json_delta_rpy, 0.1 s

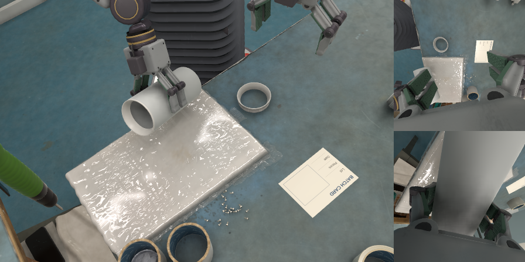R 580 12 103, 49 21 -85, 23 91 36, 89. L 561 289 305, 0 0 -100, 47 88 0, 112. Camera 1044 241 742, -52 -18 -84, -14 98 -12

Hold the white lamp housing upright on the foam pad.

{"right": {"position": {"x": 1.5, "y": 0.5, "z": 4.7}, "rotation": {"roll": 0.4, "pitch": -3.8, "yaw": 3.4}, "grip": 0.70}, "left": {"position": {"x": 2.0, "y": -12.3, "z": -2.1}, "rotation": {"roll": 0.1, "pitch": 0.0, "yaw": -8.2}}}
